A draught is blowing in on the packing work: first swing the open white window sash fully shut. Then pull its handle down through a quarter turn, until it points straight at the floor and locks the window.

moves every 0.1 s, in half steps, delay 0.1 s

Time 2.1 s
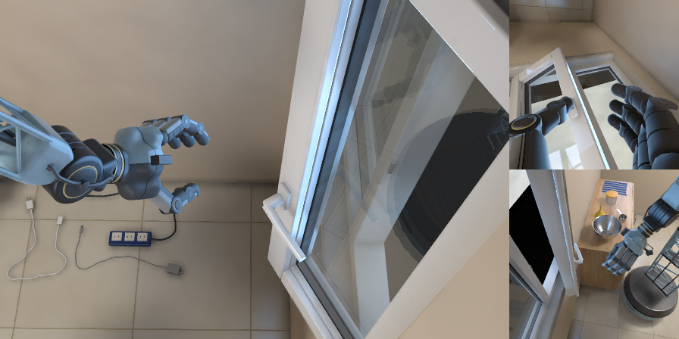C562 R481754385557570543493451587057t500456676i530536678m500536678r470536678e396603332

R555538452537516493500t500505499i500495499m500495499r500495499
R548536452539516493500t500501500i500499500m500499500r500499500
R546534451538516495500t500505500
R540534451538514495500
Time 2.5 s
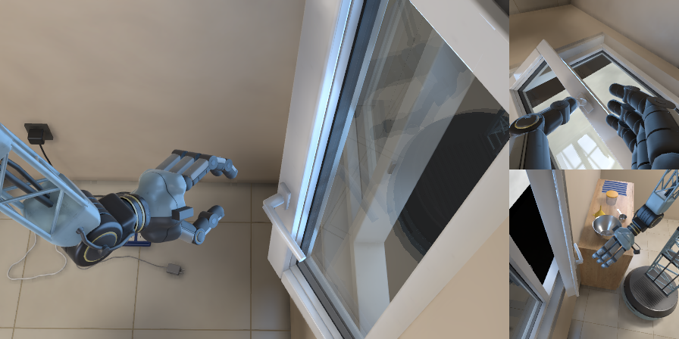C562 R492761376565555553500431572051t500459676i530534678m500534678r470534678e415612329

R537530454539514493500t500504500i500498500m500498500r500498500
R532530456539514493500t500511498i500494499m500494499r500494499
R529528458539514493500t500501500i500501500m500501500r500501500
R525526458537514493500
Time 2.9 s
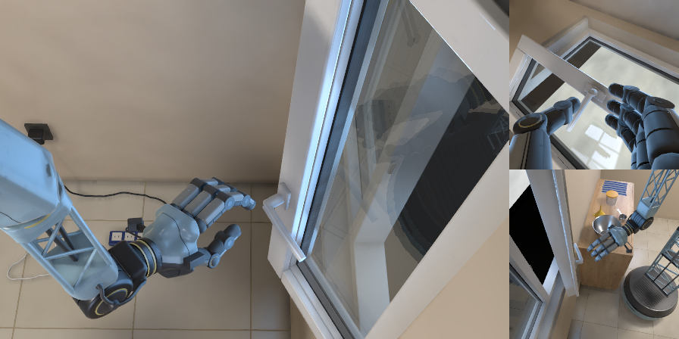C562 R499767368572538558504414551041t500467675i530531678m500531678r470531678e434626324

R520524458537514493500
R519522462537514493500
R516522463537514493500
R514522463537516493500
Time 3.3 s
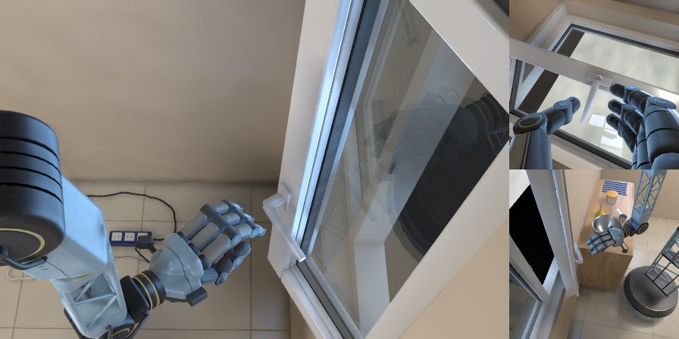C562 R503770360579520558504404528048t500463675i530535678m500535678r470535678e448641317

R511520466537516493500
R509516471533514493500
R507512477526512493500
R504508484519508495500
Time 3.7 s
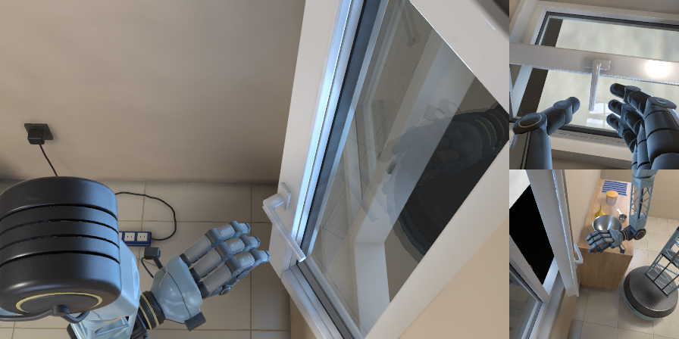C562 R505773353585504553502400505048t500463676i530535678m500535678r470535678e458656310

R502506490512506496500
hold
hold
hold
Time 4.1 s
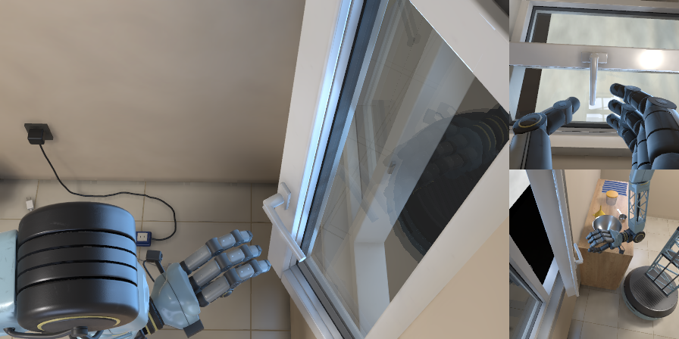C562 R505774352586500550500400500048t500463676i530535678m500535678r470535678e460660308

hold
R512500507t500501500i500499500m500499500r500499500
R527502514t500504500i500495500m500495500r500495500
R536500522
R538502523t500504500i500495500m500495500r500495500
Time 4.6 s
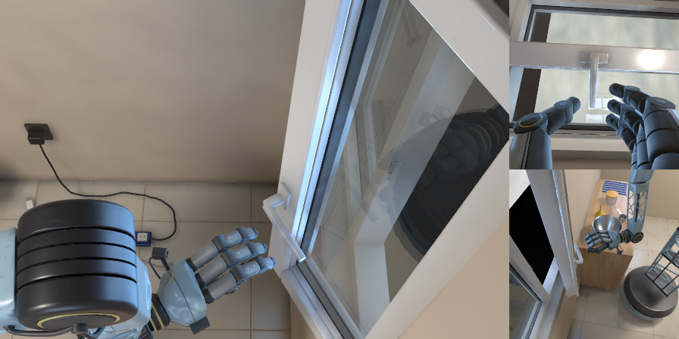C562 R509774355586500550500400500042t500466675i530531678m500531678r470531678e460660309

R539500521t500504500i500495500m500495500r500495500
R539500521t500504500i500496500m500496500r500496500
R535500520t500504500i500496500m500496500r500496500
R530500518t500504500i500496500m500496500r500496500
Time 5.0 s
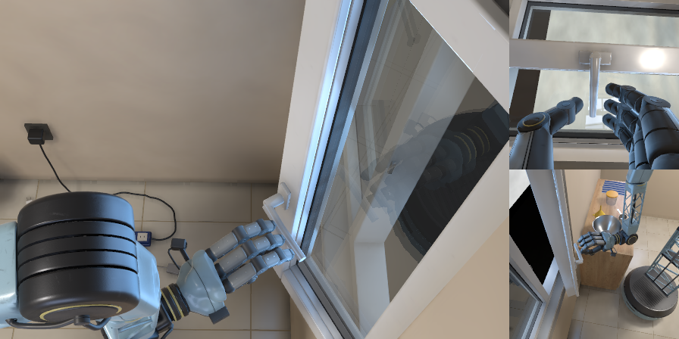C562 R517774359586500550500400500033t500470675i530526678m500526678r470526678e460660311

R519500512t500504500i500496500m500496500r500496500
R512498509t500504500i500496500m500496500r500496500
R505500504t500504500i500496500m500496500r500496500
Rt500504500i500496500m500496500r500496500
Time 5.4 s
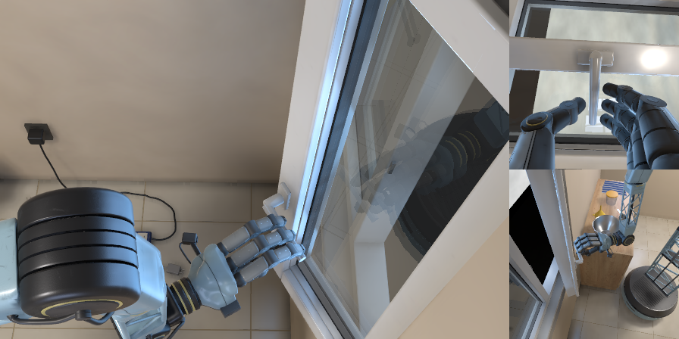C562 R520774361586500550500400500024t500475675i530521678m500521678r470521678e460660312

R500500500t500504500i500496500m500496500r500496500
Rt500504500i500496500m500496500r500496500
Rt500504500i500496500m500496500r500496500
Rt500504500i500496500m500496500r500496500
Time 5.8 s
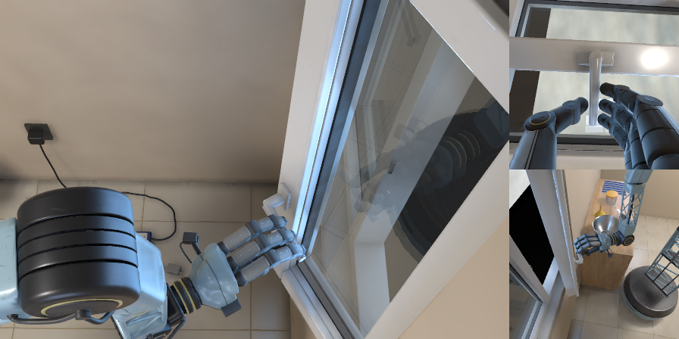C562 R520774361586500550500400500015t500479675i530517678m500517678r470517678e460660312

Rt500501500i500495500m500499500r500501500
Rt500504499i500498499m500498499r500498499
Rt500513495i500494497m500493497r500493497
Rt500521490i500489495m500489495r500488495
Rt500522489i500488495m500488495r500488495
Rt500522490i500487495m500487495r500488496
hold
Rr500488496
hold
R503500503
R507500509499504502500
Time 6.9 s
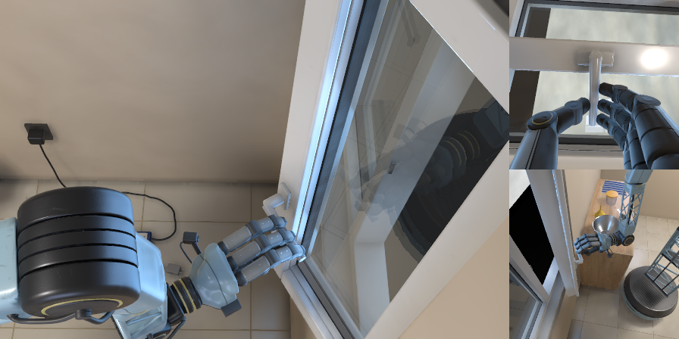C562 R520774361586500550500400500010t500482675i530515678m500515677r470515677e460660312

R521500519499512502500
R533500530500518500500
R548500538500524500500e503512527
R559500542500528500500
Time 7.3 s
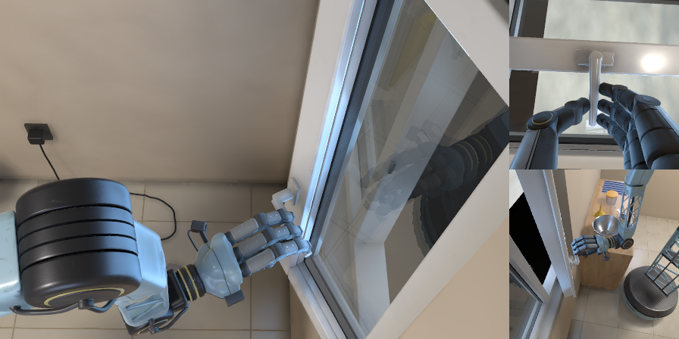C562 R526774365591500541500400500010t500482675i530515677m500515677r470515677e460661316

R563500541500532500500
R568500541500532500500
R564500535499530502500
R558500527501528503500
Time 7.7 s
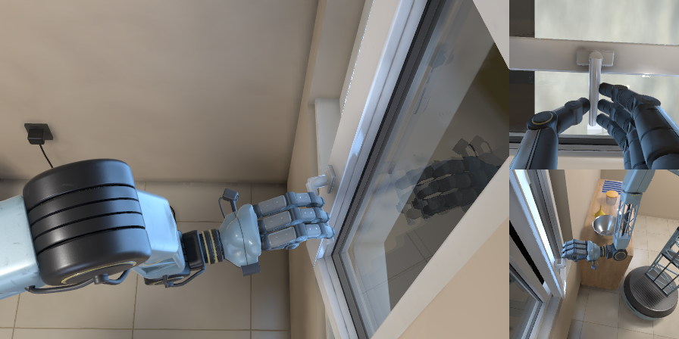C562 R539774373598500520500400500010t500482675i530515677m500515677r470515677e461665324

R548500520501522503500
R539500515500518500500
R531500510500512500500
R523500507500510500500
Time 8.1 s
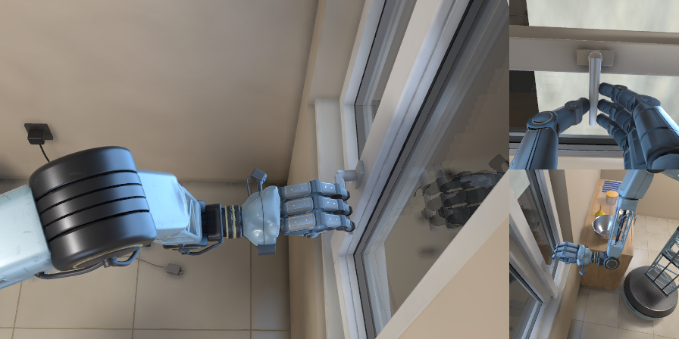C562 R547774376600500507500400500010t500482675i530515677m500515677r470515677e461668329

R516500504499506502500
R514500503499506502500
R514500503500504500500
R514500503500504500500
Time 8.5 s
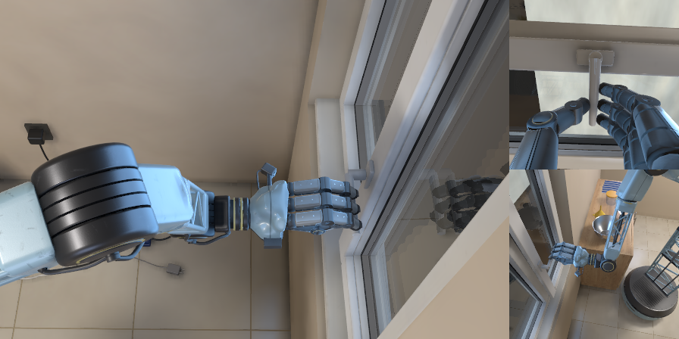C562 R550774376600500502500400500010t500482675i530515677m500515677r470515677e461669330

R511500504500504500500
R509500504500504500500e503508497
R506500502
hold
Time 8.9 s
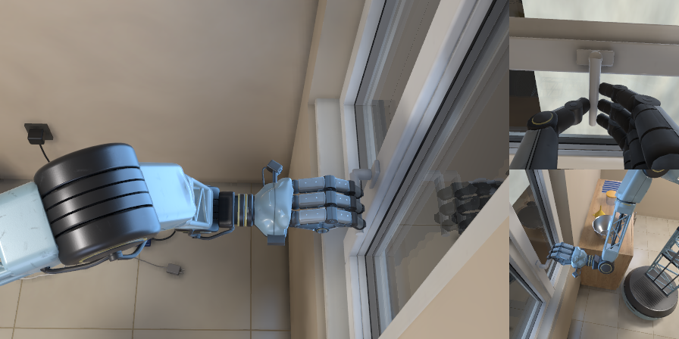C562 R551774377600500500500400500010t500482675i530515677m500515677r470515677e461671330

hold
R506508500513500501500
R506518500525500501500
R507528503536498501500
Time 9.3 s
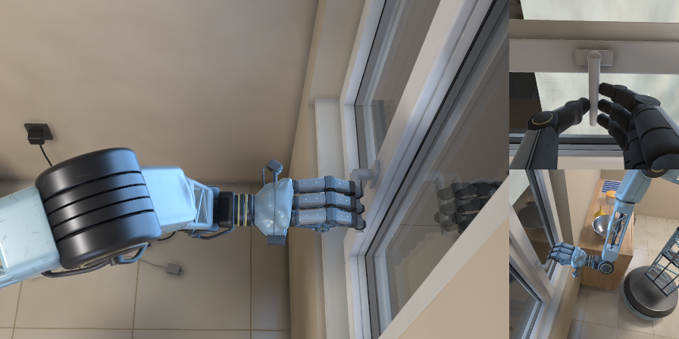C562 R551775377600500500500400493010t500483675i530514677m500516678r470519678e462672329

R507536505542498501500t500520491i500489496r500483494
R509542505544498502500t500518491m500485495r500481494
R509544510544498502500
R508542512546498503500
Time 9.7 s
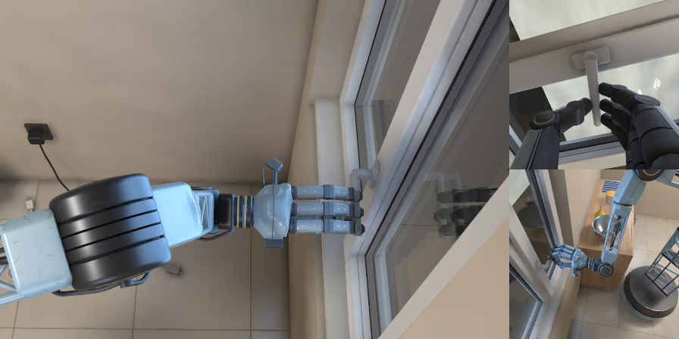C562 R551779378600499499499406466010t500486674i530514678m500519678r470523679e466679325

R509542514546496503500
R509540516546496503500
R510540519546496503500
R510538523546496503500e515554472
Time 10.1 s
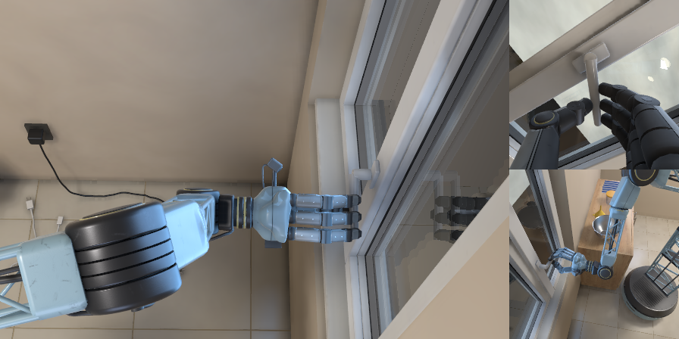C562 R551784380600499499498420440010t500486673i530515678m500519678r470523679e468688320

R510536525546496503500
R509534527547496501500
R510530530545496500500
R511530532545496500500
